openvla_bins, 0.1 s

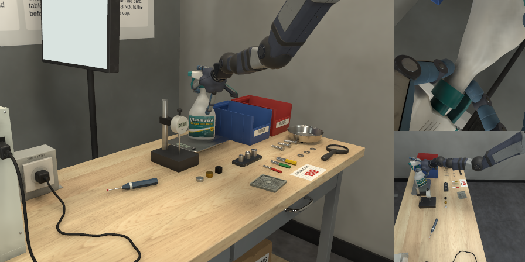R 25 -157 1522, -33 26 91, -93 9 -36, 22, tips 0 -19 145, 89 0 145, 0 19 145, -94 0 144. Base. Camera 535, 2 -95 -31

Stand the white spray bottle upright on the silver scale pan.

128 130 128 128 128 128 12 128 128 128 128 128 128 128 128 128 128 128 128 128 128 128
